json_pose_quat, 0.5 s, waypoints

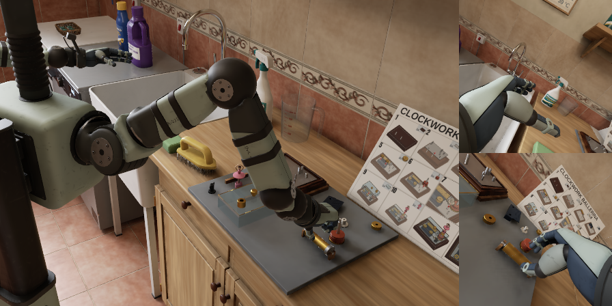R 309 -599 68, 22 -3 -98, 87 -45 21, 31, tips 13 17 105, 20 61 105, 5 61 105, -9 34 55. L 534 201 271, 19 -97 -15, -98 -19 0, 81, tips 13 10 103, 18 -89 104, 3 -89 105, -11 -90 102. Base. Camera -514 -808 761, 75 42 -51, 50 -86 3
{"right": {"position": [0.309, -0.599, 0.068], "rotation": [0.069, 0.848, 0.518, 0.087], "gripper": 0.031, "thumb": [0.013, 0.017, 0.105], "index": [0.020, 0.061, 0.105], "middle": [0.005, 0.061, 0.105], "ring": [-0.009, 0.034, 0.055]}, "left": {"position": [0.534, 0.201, 0.271], "rotation": [0.416, 0.586, -0.481, 0.502], "gripper": 0.081, "thumb": [0.013, 0.010, 0.103], "index": [0.018, -0.089, 0.104], "middle": [0.003, -0.089, 0.105], "ring": [-0.011, -0.090, 0.102]}, "base": [0.000, 0.000, 0.000]}

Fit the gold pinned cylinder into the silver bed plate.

{"right": {"position": [0.318, -0.600, 0.037], "ring": [-0.009, 0.034, 0.056]}, "left": {"rotation": [0.417, 0.586, -0.481, 0.502]}}
